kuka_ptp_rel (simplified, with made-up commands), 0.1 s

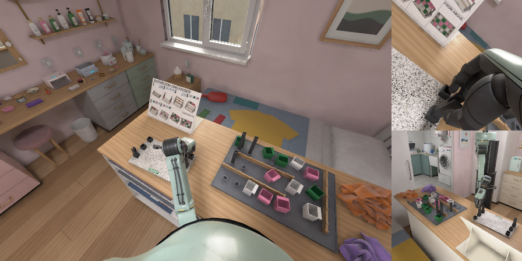R joints -36 11 115 -21 -96 29, 538 255 129, -1 -1 -100, 100 -3 -1, 31, tips 20 31 149, 31 80 149, 8 81 150, -13 48 77. Torso joints 713. Base. Camera 105 28 844, 64 24 -73, 35 -94 0

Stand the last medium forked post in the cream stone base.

PTP_REL {A1 0.44, A2 0.77, A3 0.93, A4 0.15, A5 -1.46, A6 -0.94}
